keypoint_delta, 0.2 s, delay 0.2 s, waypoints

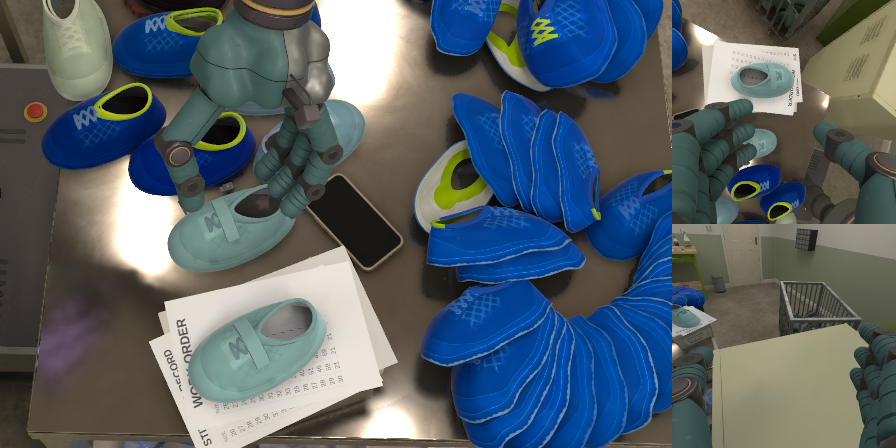R -745 1150 250, 82 29 -50, -51 -6 -86, 202, tips 0 -119 232, 37 116 235, 0 116 235, -37 116 235. L -69 1192 572, -17 87 -46, -88 -35 -33, 85, tips 0 57 232, 37 -55 235, 0 -55 235, -37 -55 234. Camera 2321, 4 91 40, 100 -4 0

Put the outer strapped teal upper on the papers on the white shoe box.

done
